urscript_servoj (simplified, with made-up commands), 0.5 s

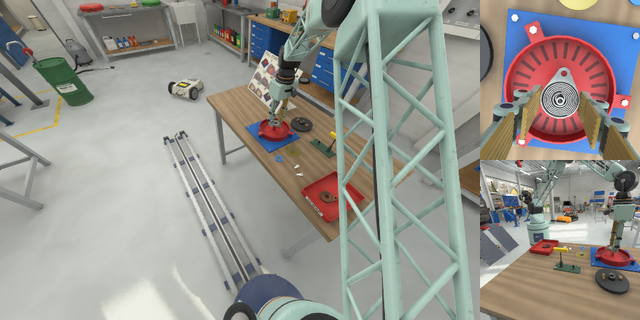R joints -33 51 76 0 53 -32, 815 506 92, 0 0 -100, -90 43 0, 56. Torso joints 153. Base. Camera 43 252 696, 52 34 -78, 55 -83 0
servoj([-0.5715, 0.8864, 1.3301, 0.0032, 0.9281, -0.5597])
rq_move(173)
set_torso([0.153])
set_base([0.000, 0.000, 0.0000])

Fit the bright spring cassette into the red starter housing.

servoj([-0.5714, 0.9221, 1.3493, 0.0041, 0.8724, -0.5612])
rq_move(187)
set_base([0.000, 0.000, -0.0001])
